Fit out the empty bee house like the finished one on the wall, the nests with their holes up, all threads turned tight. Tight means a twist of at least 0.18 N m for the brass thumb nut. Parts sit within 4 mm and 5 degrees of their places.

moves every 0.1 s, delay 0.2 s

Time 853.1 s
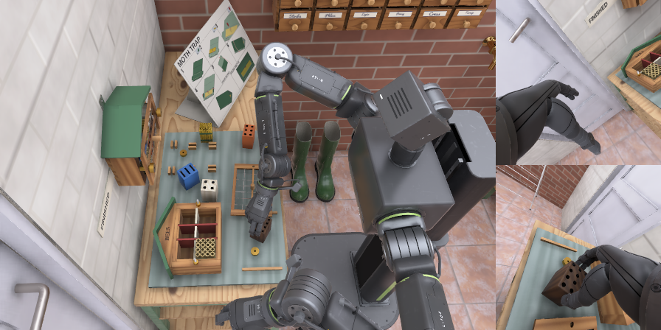C555 R511766379500600500454500411054t513505604i520572605m506572605r492534555l482533550e520686466 L500702297500600500600500504081t513511603i520411604m506410605r492466556l482467550e584688263

Rt501515499i499494500m500494499r500500497l501500498
Rt501520498i499491499m500492498
R501497501l501500498
R499484501t501520498i499489500m499490499r500500498l501500498e506483498
R496469501r500500498e513468498
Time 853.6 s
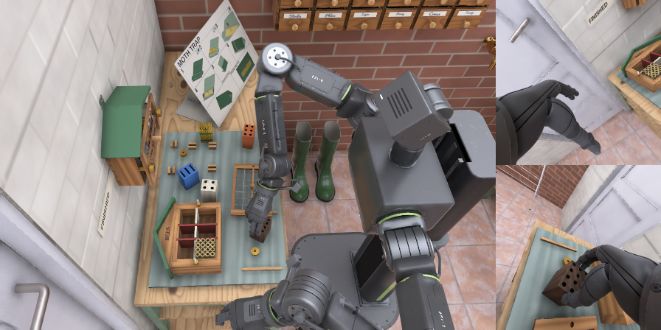C555 R511766379500600500454500411051t513507604i520571605m506571605r492534553l482533548e520686466 L500702297500600500600500504081t513511603i520411604m506410605r492466556l482467550e584688263

R487457503500502500500r500500498l500500498e519459499
R478453504500506500500
R474461505500512500500i500490499r500500498l500500498
R474472505500518500500
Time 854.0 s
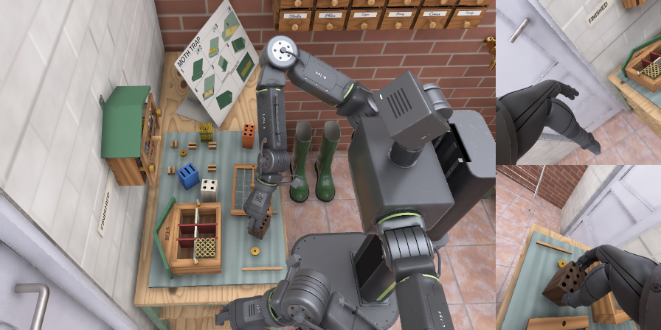C555 R509756380500600500453500412051t513507605i520570606m505571605r492534551l482533546e525675466 L500702297500600500600500504081t513511603i520411604m506410605r492466556l482467550e584688263

R474482505500523500500
R474488504500525500500r500501498l500501499e502492491
R474491504500525500500e500494489
R474494505500525501500e499495487
